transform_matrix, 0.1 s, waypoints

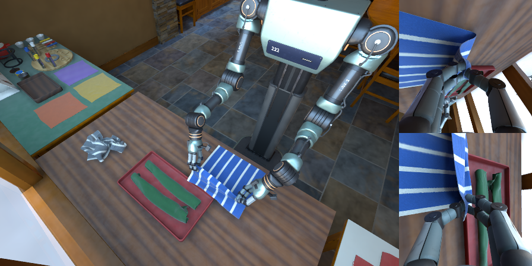R 629 -125 875, 47 38 -79, 86 -1 51, 0, tips 0 -4 143, 12 7 145, -12 5 145. L 632 122 876, 46 -38 -80, 87 37 33, 0, tips 0 3 143, 12 -3 145, -12 -4 145. Base. Camera 979 168 1724, -49 -38 -78, -61 79 0
right matrix: -0.188 0.862 0.472 0.629 0.924 -0.009 0.383 -0.125 0.334 0.508 -0.794 0.875; gripper: 0.000; thumb: 0.000 -0.004 0.143; index: 0.012 0.007 0.145; middle: -0.012 0.005 0.145
left matrix: -0.169 0.870 0.463 0.632 0.850 0.367 -0.379 0.122 -0.500 0.330 -0.801 0.876; gripper: 0.000; thumb: 0.000 0.003 0.143; index: 0.012 -0.003 0.145; middle: -0.012 -0.004 0.145
base: 0.000 0.000 0.000

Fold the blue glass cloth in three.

right matrix: -0.186 0.858 0.480 0.614 0.929 -0.005 0.369 -0.130 0.319 0.514 -0.796 0.865; thumb: 0.000 0.011 0.135; index: 0.012 -0.006 0.139; middle: -0.012 -0.007 0.139
left matrix: -0.170 0.864 0.473 0.618 0.849 0.372 -0.374 0.124 -0.500 0.338 -0.797 0.866; thumb: 0.000 -0.012 0.134; index: 0.012 0.009 0.139; middle: -0.012 0.009 0.138
